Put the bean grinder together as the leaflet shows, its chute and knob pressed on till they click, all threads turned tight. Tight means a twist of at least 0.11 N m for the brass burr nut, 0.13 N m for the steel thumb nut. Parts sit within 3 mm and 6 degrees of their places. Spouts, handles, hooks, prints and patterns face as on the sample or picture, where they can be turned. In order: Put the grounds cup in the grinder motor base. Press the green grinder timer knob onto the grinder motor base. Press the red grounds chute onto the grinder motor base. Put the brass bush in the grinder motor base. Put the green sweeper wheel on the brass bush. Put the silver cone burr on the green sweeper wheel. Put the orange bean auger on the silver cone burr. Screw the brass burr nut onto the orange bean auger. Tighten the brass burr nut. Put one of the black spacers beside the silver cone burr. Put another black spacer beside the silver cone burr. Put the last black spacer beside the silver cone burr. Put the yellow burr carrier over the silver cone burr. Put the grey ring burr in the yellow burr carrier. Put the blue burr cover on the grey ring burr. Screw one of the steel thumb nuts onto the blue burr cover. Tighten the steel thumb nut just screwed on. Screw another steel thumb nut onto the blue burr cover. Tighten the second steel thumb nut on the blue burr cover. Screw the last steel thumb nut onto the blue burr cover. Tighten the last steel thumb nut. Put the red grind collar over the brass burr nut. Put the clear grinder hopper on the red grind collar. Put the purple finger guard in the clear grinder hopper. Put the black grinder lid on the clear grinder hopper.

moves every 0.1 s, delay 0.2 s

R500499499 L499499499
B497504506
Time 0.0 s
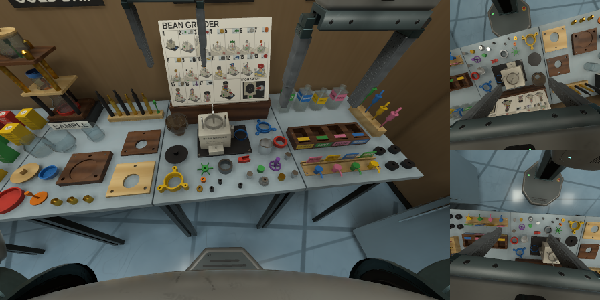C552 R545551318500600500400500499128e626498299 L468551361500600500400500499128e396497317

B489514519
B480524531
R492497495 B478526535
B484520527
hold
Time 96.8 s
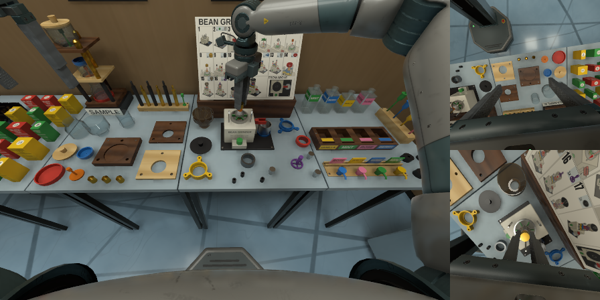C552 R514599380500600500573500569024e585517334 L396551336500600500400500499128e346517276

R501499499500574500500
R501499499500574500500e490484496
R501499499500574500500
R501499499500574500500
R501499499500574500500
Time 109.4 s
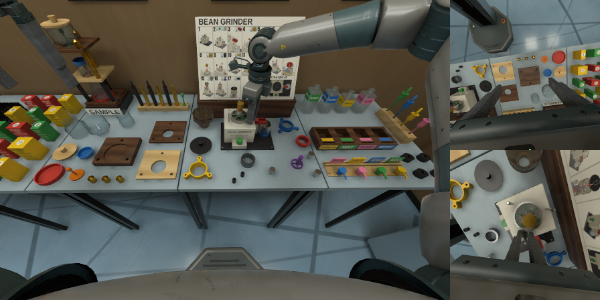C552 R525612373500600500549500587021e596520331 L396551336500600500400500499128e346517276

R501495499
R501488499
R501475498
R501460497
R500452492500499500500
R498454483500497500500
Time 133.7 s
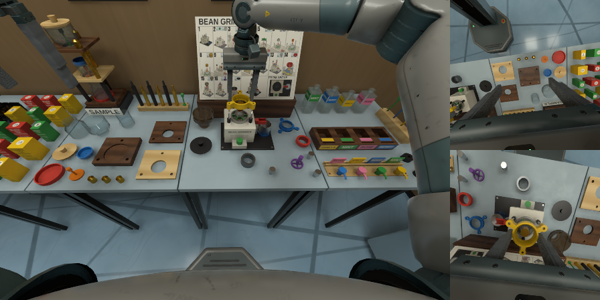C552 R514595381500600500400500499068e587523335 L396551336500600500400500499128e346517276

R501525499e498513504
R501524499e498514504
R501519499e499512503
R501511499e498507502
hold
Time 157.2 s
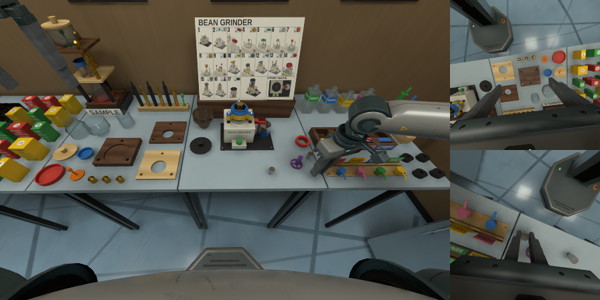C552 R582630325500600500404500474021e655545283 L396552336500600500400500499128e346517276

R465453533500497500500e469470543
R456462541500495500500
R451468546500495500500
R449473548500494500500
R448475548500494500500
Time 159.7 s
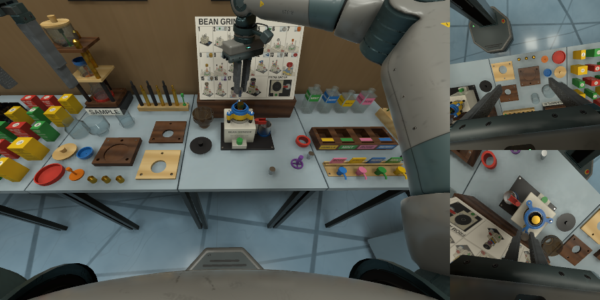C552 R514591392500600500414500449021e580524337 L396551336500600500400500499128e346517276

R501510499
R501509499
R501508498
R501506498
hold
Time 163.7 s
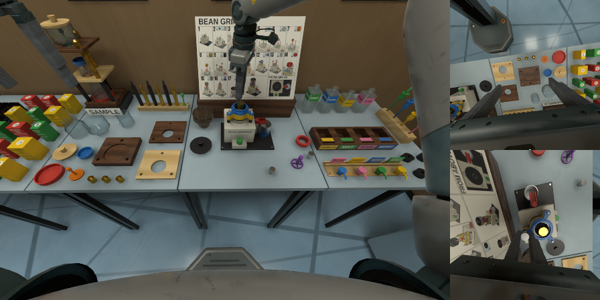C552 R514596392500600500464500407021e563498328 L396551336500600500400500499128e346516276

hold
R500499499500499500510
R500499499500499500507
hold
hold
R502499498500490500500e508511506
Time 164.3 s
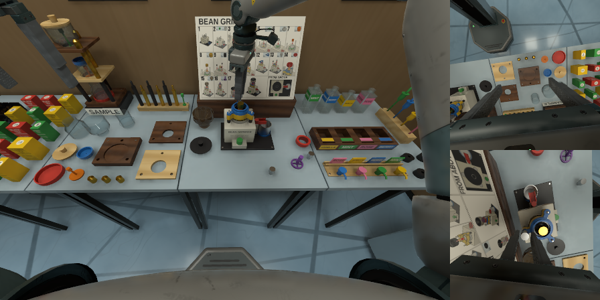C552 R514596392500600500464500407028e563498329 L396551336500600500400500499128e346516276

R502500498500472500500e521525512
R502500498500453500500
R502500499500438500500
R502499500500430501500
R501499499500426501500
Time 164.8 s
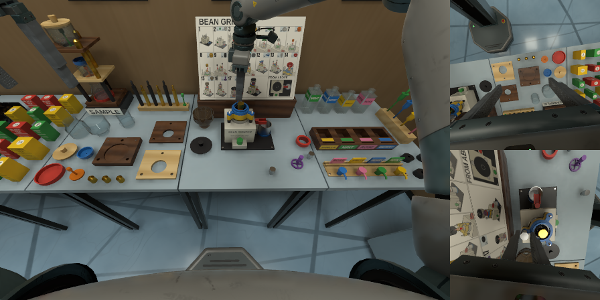C552 R514597392500600500487500401028e568502331 L396551336500600500400500499128e347516276

R501498499500425501500
R501499499501425500500
R502499499501425500500
R501499499501424500500
R501499499500424501500
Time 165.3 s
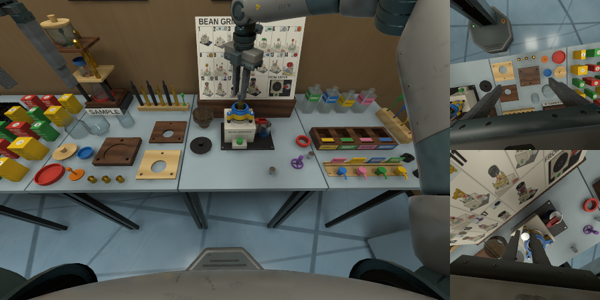C552 R514596392500600499577500436028e574511334 L396551336500600500400500499128e346517276

R501499499500424501500
R501499499500424501500e503515505
R501500499500424500500
R501499499501424500500
R501500498500425500500
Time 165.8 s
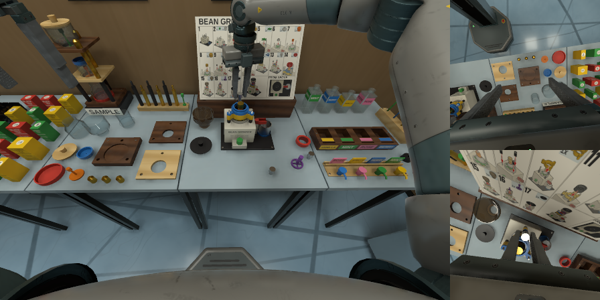C552 R514596392500600499594501535028e578517336 L396551336500600500400500499128e346517276

R501499499500425501500
R502499499500424501500
R501499499500424501500e501513503
R502499499501424500500
R501500498501424500500
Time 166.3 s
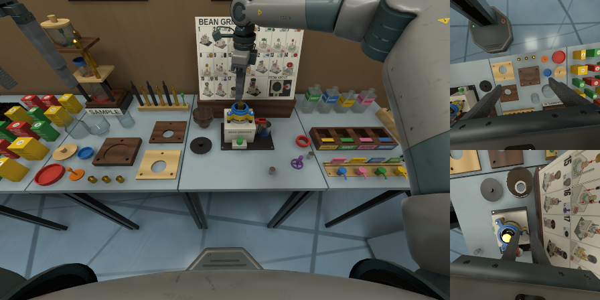C552 R514596392500600499505501600028e580524337 L396551336500600500400500499128e346517276

R501499499501424500500
R501499498500424500500
R501499499500424500500e497509503
R501499499500424500500
R501499499500424500500
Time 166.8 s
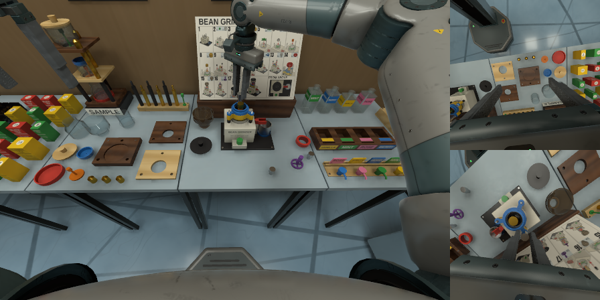C552 R514596392500600500416500554028e581528338 L396551336500600500400500499128e346517276

R501499498500431500500
R501499499500444500500
R501499499500461500488
R501499499500478500500
hold
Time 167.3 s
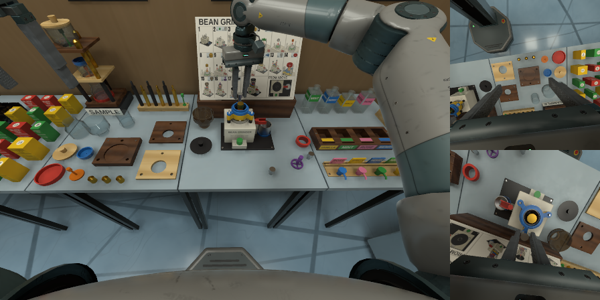C552 R514597392500600499407500463028e581530338 L396552336500600500400500499128e346517276

hold
R500499499500510500493
R500499499500529500504
R500499499500549500500e497495499
R500499499500563500500
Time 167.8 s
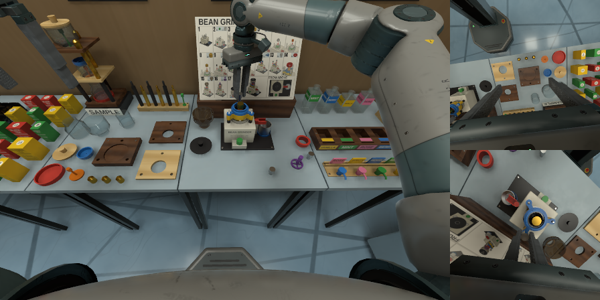C552 R514597392500600499412500453021e581531338 L396552336500600500400500499128e346517276

R500499499500571500500
R501499499500574500500
R500499499500575500500e497491498
R500499499500575500500
R500499499500575500500
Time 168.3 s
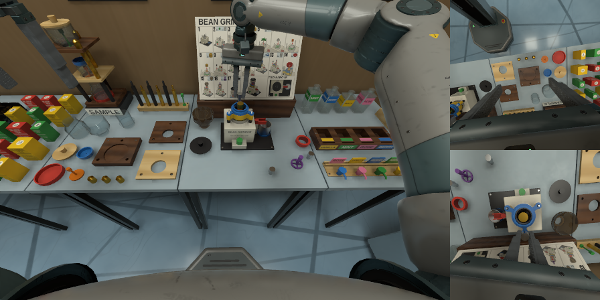C552 R514596392500600500405500532021e580528338 L396551336500600500400500499128e346517276

R500499499500576500500
R500499499500576500500
R500499499499576500500e493489498
R500499499499576500500
R500499498499577500500
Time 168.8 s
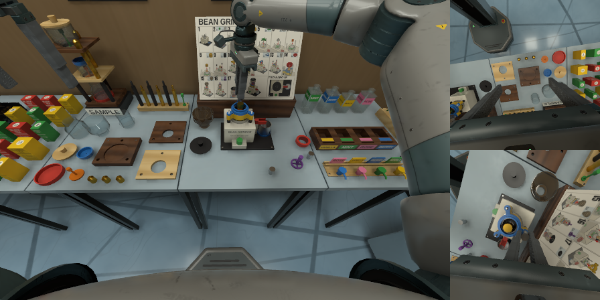C552 R514596392500600500491500600021e579523337 L396551336500600500400500499128e346517276

R500499498500578500500
R500499498500578500500
R500499498500579500500
R500499499499579500500e489487498
R500499499499579500500
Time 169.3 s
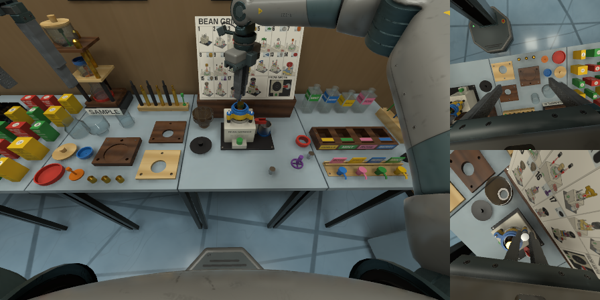C552 R514596392500600500577500564021e578519336 L396551336500600500400500499128e346516276

R500499498499579500500
R500499498500579500500
R500499498500579500500
R500499498500579500500
R500499498499580500500e485485496
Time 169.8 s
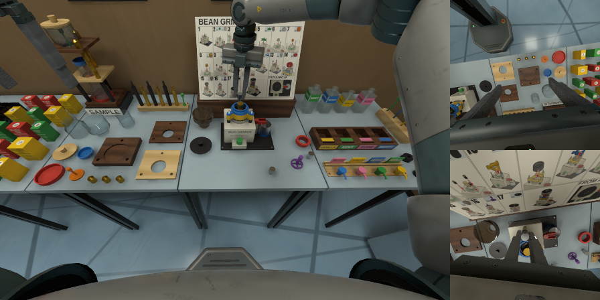C552 R514597392500600500592500461021e575513334 L396551336500600500400500499128e346517276

R500499498499580500500
R500499498499580500500
R500499498499577500500
R500499499499566500500
R500499499499551500500
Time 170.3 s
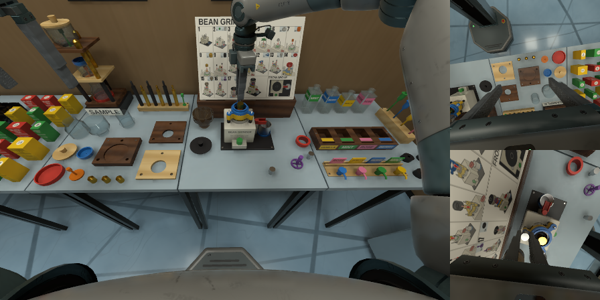C552 R514597392499600500506500400021e571506332 L396551336500600500400500499128e346517276

R500499499499531500500
R500499499500516500500
hold
hold
hold
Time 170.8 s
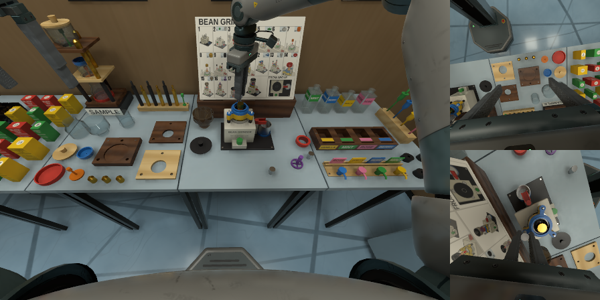C552 R514597392500600500443500418021e567502330 L396551336500600500400500499128e346517276

hold
R500499499500499500510
R500499499500499500507
hold
hold
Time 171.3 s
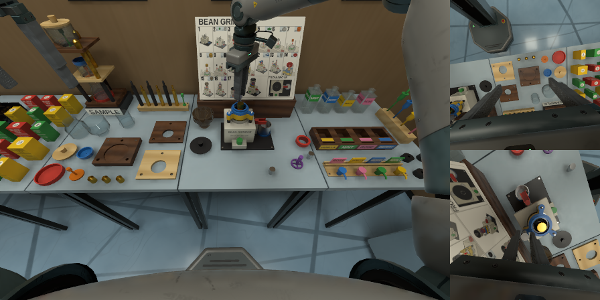C552 R514597392500600500442500419031e567502330 L396551336500600500400500499128e346517276

R502499498500489500500
R502499498500471500500
R501499498500450500500
R501499499500435501500
R501499499500426501500
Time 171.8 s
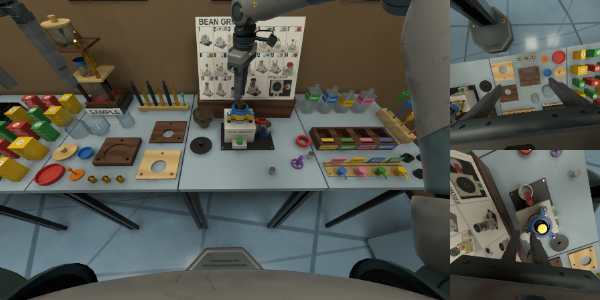C552 R514597392500600500464500407028e569503331 L396551336500600500400500499128e346517276

R502500499500422501500
R502499499501421500500e509518507
R501499499501420500500
R501499499501420500500
R501499499500420501500
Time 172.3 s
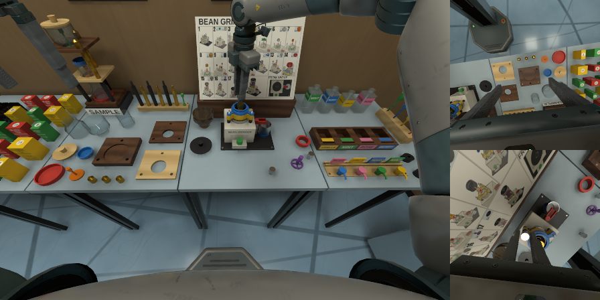C552 R514597392500600499555500416028e573509333 L396551336500600500400500499128e346517276

R501500499500420501500
R501500499500420501500e504517505
R501499499501421501500
R501499499501422500500
R501499498501423500500
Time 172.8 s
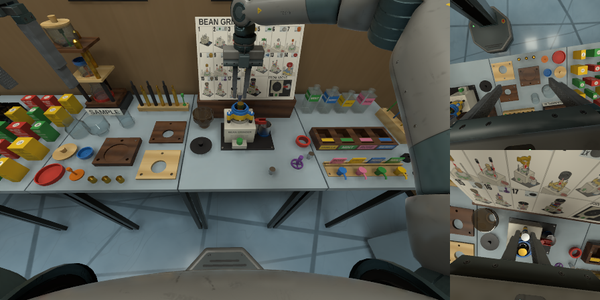C552 R514597392500600499599500512028e577516335 L396551336500600500400500499128e346517275

R501499498500424500500
R501499499500424500500
R501499499500424500500e500513504
R501500499500424501500
R502499499500424501500
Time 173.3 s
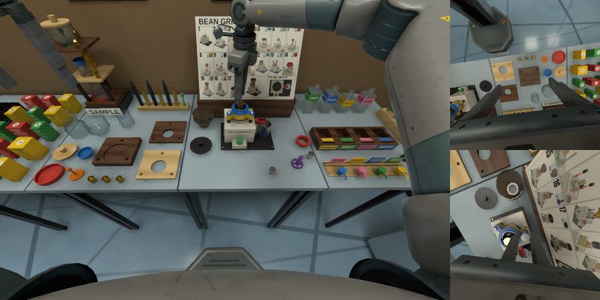C552 R514597392500600500537500593028e579521337 L396551336500600500400500499128e346517276

R501499499500424500500
R501499499500424500500
R501499499500424500500e498509502
R501500499500424500500
R501499499501424501500
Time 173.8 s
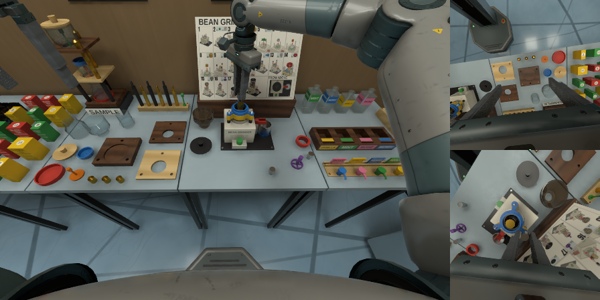C552 R514597392500600499437500578028e580526338 L396552336500600500400500499128e346517276

R501499498500424501500
R501499498500424500500
R501499499500434500500
R501499499501447500488
R501499499501465500500
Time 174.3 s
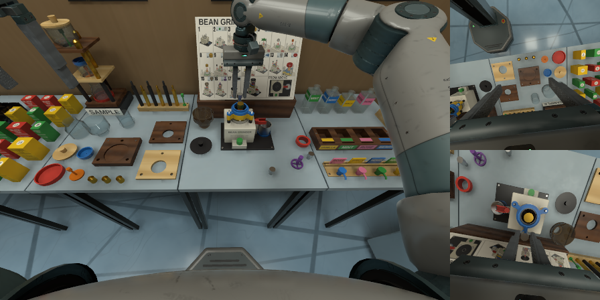C552 R514597392500600499401500484028e581530338 L396552336500600500400500499128e346517276

hold
hold
R501499498500499500493
R501499498500515500504e497497500
R500499498500535500500
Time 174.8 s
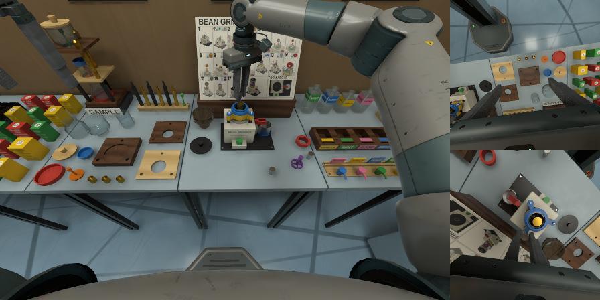C552 R514597392500600500415500447021e581531339 L396552336500600500400500499128e346517275

R500499498500554500500
R500499498500566500500
R500499498500572500500
R500499498500575500500e494492500
R500499498500575500500
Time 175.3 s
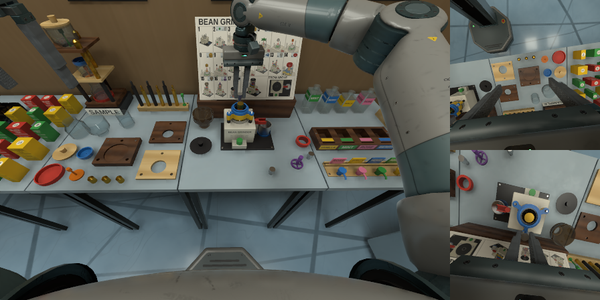C552 R514597392500600500400500502021e581530338 L396551336500600500400500499128e346517275

R500499498500576500500
R500499498499576500500
R500499498499576500500e494491499
R500499498499576500500
R500499498500577500500
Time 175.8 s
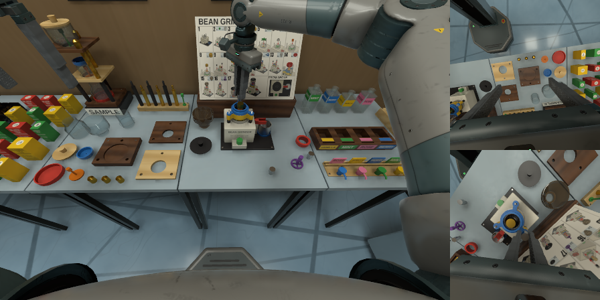C552 R514597392500600500461500592021e580525337 L396551336500600500400500499128e346517275

R500499499500578500500
R500499499499579500500e492489498
R500499499499579500500
R500499499499580500500
R500499499500580500500
